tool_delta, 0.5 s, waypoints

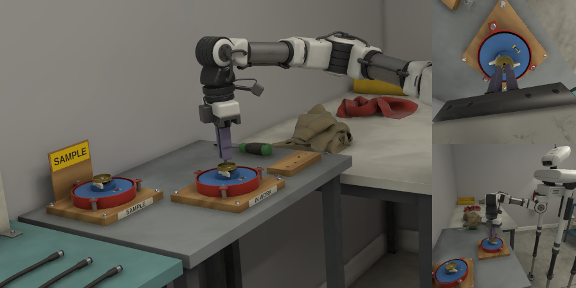R -18 431 1518, 1 100 0, 34 0 -94, 10. Base. Camera 526, -2 26 97, 100 9 0

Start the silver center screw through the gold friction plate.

R499501503500500499497 B500500500
